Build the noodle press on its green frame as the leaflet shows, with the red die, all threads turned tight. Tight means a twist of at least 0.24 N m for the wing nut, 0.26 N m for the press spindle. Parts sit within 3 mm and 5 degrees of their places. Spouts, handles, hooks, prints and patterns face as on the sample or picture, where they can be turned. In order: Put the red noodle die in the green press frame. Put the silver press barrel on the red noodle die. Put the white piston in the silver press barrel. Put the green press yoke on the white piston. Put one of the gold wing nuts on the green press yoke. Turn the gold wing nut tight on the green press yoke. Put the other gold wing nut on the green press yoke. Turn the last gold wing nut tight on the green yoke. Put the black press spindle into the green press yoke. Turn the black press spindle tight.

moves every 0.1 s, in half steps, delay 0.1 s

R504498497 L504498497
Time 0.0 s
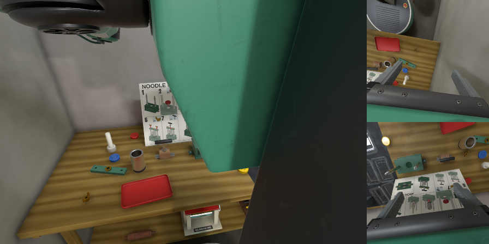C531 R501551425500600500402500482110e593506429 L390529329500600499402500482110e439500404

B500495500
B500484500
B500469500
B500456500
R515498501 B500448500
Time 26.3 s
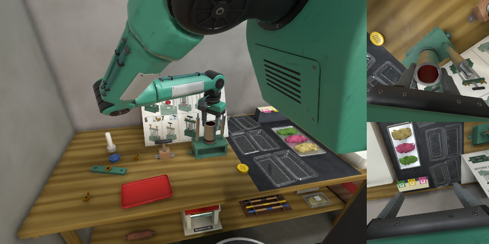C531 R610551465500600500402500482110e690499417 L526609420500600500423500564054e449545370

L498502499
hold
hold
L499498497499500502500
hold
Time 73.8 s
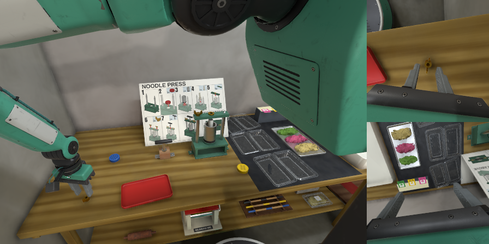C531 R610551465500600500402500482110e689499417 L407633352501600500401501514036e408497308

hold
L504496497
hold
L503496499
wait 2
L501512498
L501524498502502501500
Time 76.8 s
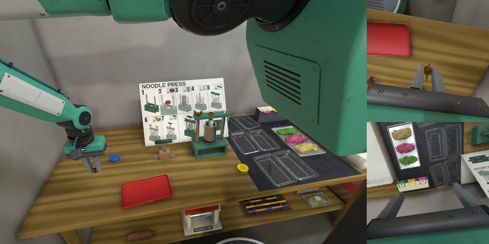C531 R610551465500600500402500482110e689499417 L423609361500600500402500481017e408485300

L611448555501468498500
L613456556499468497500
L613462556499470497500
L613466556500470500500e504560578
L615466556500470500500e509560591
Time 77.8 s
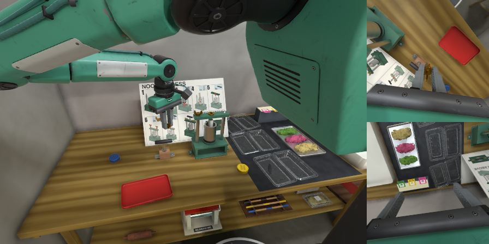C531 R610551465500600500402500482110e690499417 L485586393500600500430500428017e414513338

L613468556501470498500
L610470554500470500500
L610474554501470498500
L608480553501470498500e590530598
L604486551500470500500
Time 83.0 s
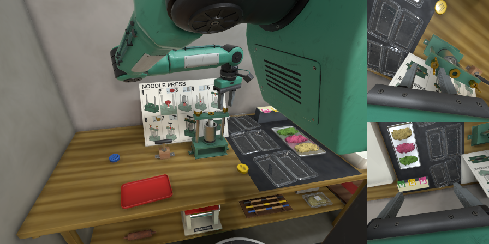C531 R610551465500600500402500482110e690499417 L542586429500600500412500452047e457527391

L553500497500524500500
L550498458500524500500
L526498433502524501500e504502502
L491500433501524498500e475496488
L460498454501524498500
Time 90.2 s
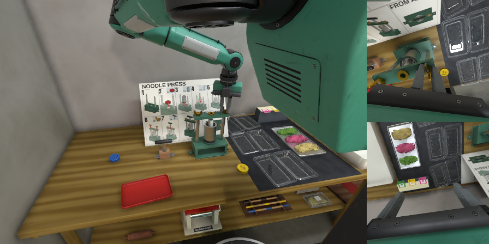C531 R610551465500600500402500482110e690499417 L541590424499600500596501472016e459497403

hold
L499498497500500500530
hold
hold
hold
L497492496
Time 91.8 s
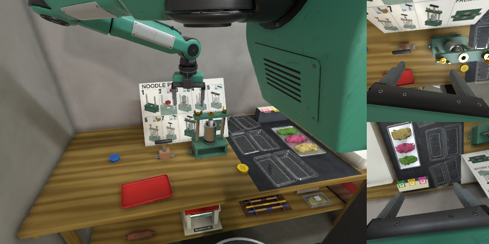C531 R610551465500600500402500482110e690499417 L499578416500600500600500492098e427486376

L401548483500482500500
L419572487499482502500
L438590490499482502500
L461596494500484500500
L478598496503484499500e513540515
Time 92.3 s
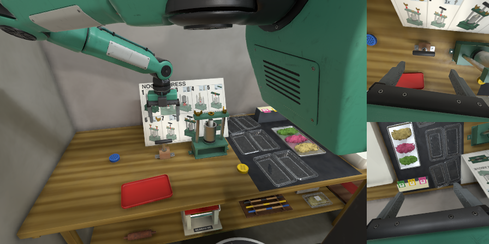C531 R610551465500600500402500482110e690499417 L477594412500600500600500508098e417492359

L488588497502486501500e516538521
L495566497500492500500e515534519
L499538497500496500500
L501514498502498501500
L503502499
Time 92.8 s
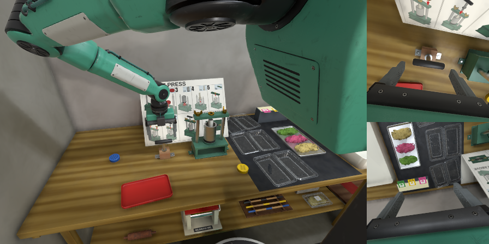C531 R610551465500600500402500482110e690499417 L473615411500600500598500518098e420501362

hold
hold
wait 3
L503498499
hold
L501498498
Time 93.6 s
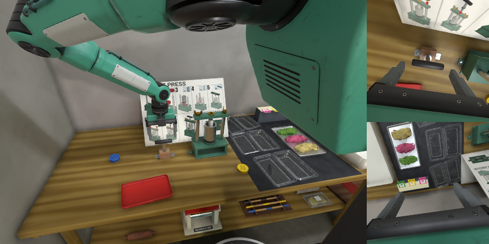C531 R610551465500600500402500482110e690499417 L473615411500600500598500518098e420501363

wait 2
L501512498
L501528498
L501536498500498500500
L501534498
L501524498
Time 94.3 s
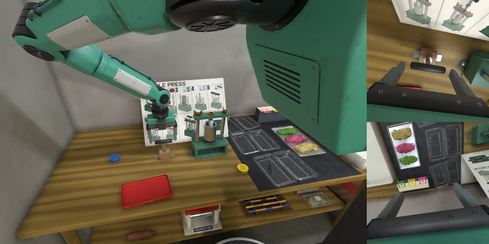C531 R610551465500600500402500482110e690499417 L473620411500600500598500519098e422504364

L501510498
L501502498
hold
L501498498500500500464
hold
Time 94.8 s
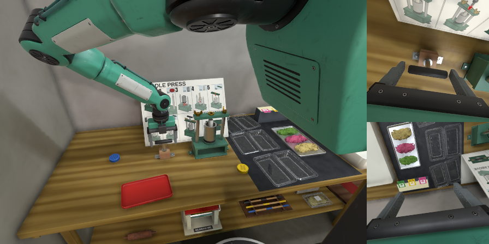C531 R610551465500600500402500482110e690499417 L473624411500600500598500519098e423506365

hold
hold
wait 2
L501482498
L499466497
L499452497
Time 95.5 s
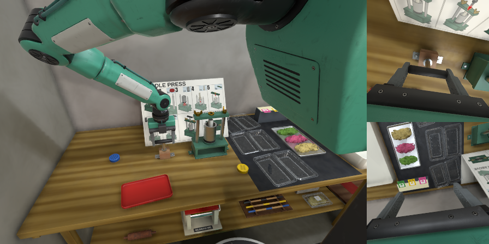C531 R610551465500600500402500482110e690499417 L473624411500600500598500519078e422506364

L502440496500498500500
L507420499500492500500e486460488
L512402499500488500500e485454486
L524390501500486500500e489454490
L538388503498484499500
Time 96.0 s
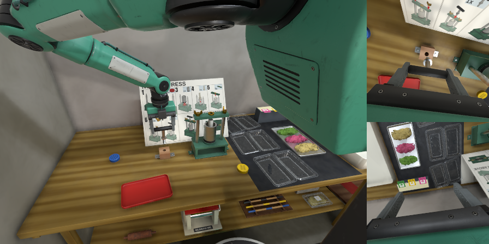C531 R610551465500600500402500482110e690499417 L474603412500600501597500524078e418496360

L554390504498482499500
L566400506500482500500
L578408509500482500500
L588416512498484499500e534468563
L594424513498484499500e545470576
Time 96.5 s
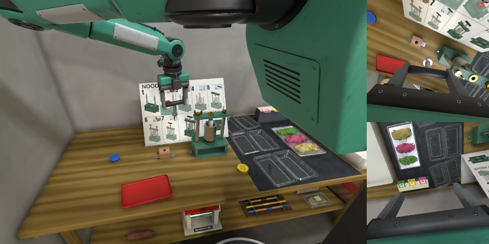C531 R610551465500600500402500482110e690499417 L490575414500600501592500540078e419487364

L600432514500484500500e553476577
L602448514500482500500e560484578
Re496502503 L600468514498480499500e567492577
L586506511499478497500e565512567
L564544507501478498500e554526553
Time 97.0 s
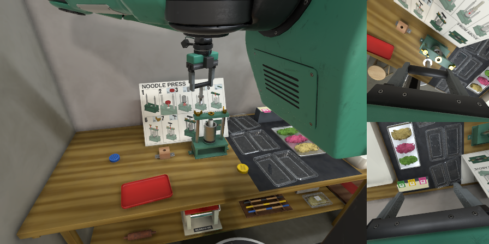C531 R610552465500600500402500482110e690500417 L514560419500600500584500554078e435480385

Re497504501 L532554502501484498500e532534529
L511538501501492498500
L500520496
L497506496
hold
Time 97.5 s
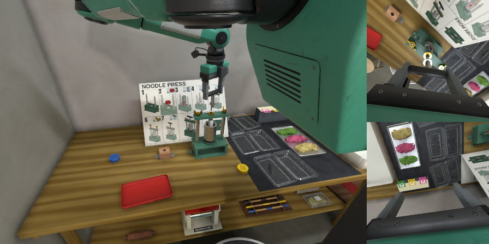C531 R610551465500600500402500482110e690499417 L526569421501600500576500565078e442486393

hold
hold
L499502497
L499506497
L498508499
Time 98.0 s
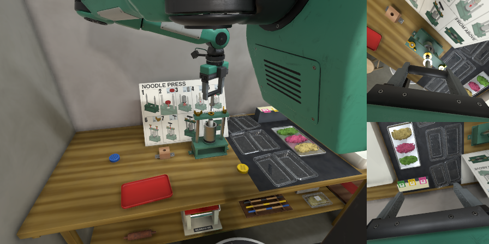C531 R610551465500600500402500482110e690499417 L526570421501600500576500565078e442487393

L498506499
L498506499
L498508499
L499508497
L501508498
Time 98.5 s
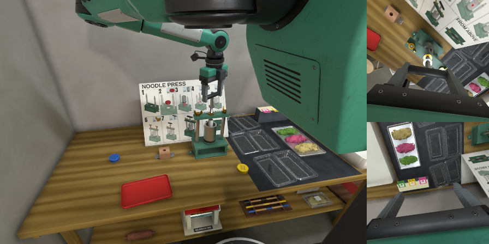C531 R610551465500600500402500482110e690499417 L526573421501600500576500565078e442488393

L501508498
L499508497
L499508497
L499508497
L499506497
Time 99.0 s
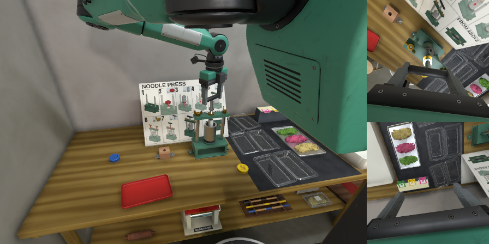C531 R610551465500600500402500482110e690499417 L526575421501600500576500565078e443490393

L499506497
L499506497
L499498497
hold
hold
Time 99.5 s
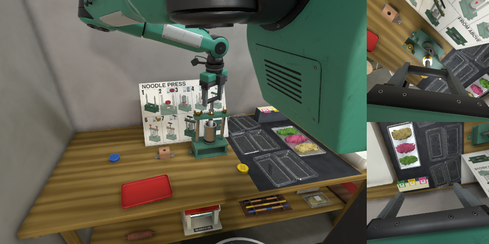C531 R610551465500600500402500482110e690499417 L526577421501600500576500565078e443491393

hold
hold
hold
L496498498500506500500
L496498498502546501500
L496498498501588503500
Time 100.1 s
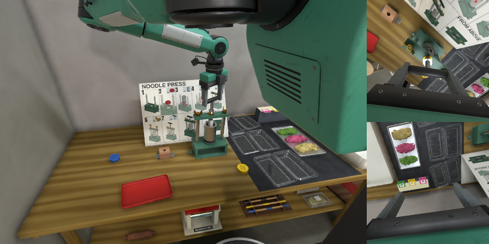C531 R610551465500600500402500482110e690499417 L526577421501600500580500560078e443491393

L496498498501606503500e505480507
L498498499504600502518
L498498499504562502500
hold
hold
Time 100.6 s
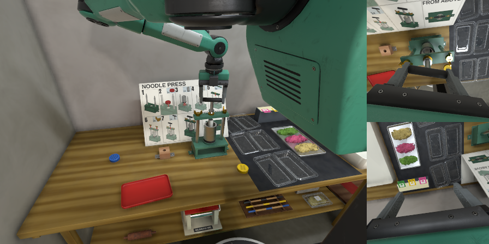C531 R610551465500600500402500482110e690500417 L526577421501600499599499489078e444488394

L498498499502500501500
hold
L499498497
hold
L500498500
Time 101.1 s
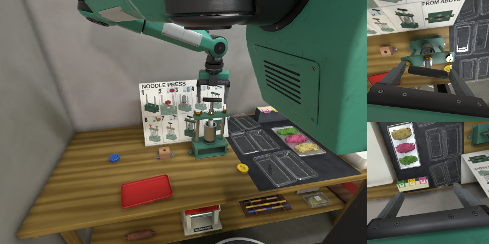C531 R610551465500600500402500482110e690500417 L526577421501600500599499488096e444487394

L497500519
L493500537
L474500530499500502500
L456498507e479490483
L467498468502490501500
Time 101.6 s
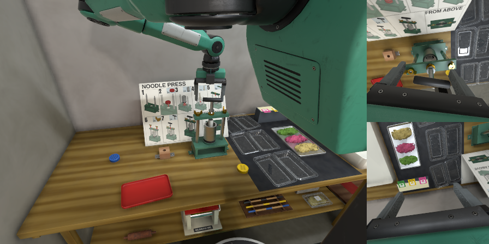C531 R610551465500600500402500482110e690500417 L522577427500600499599500488096e444487394

L486500433503482499500
L478500427500480500500
L460500440500478500500
L446502469498478499500
L442502500498480499500
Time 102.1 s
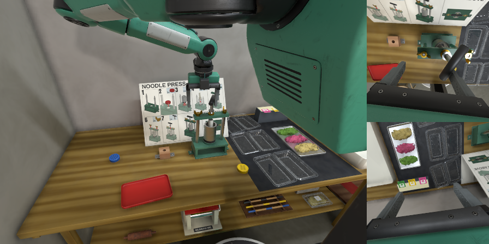C531 R610551465500600500402500482110e690499417 L514577413500600501600500506096e434487385

L456500530500478500500
L479498548500478500500e507492508
L510498552500478500500e527496531
L535498542500478500500
L554498513500478500500
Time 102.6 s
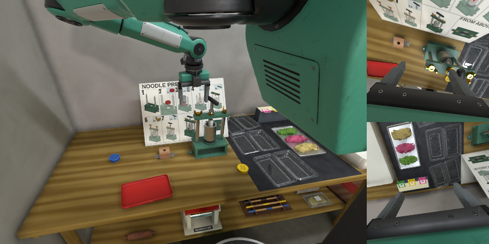C531 R610551465500600500402500482110e690499417 L508578423500600500596500526096e432486382

L563498486500478500500
L554500453500478500500
L538500432500478500500
L510500425500480500500
L482502431500480500500
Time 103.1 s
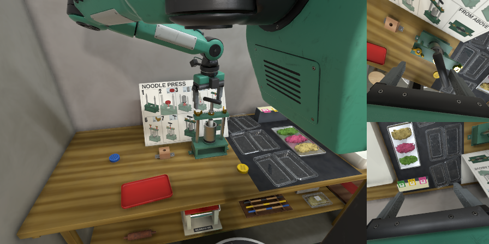C531 R610551465500600500402500482110e690499417 L521578414500600500589500546096e439490389

L458502455501478498500
L444500482501478498500e460496454
L448500515500478500500e471490468
L463500540500478500500e488490488
L491500551498478499500e512500512
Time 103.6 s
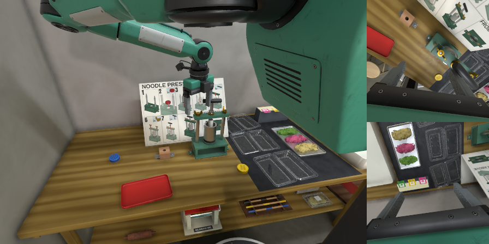C531 R610551465500600500402500482110e690499417 L510579409500600501577500564096e430490379

L519498552500478500500
L549498533500478500500
L566498506500478500500
L568500475500480500500
L560500451500480500500
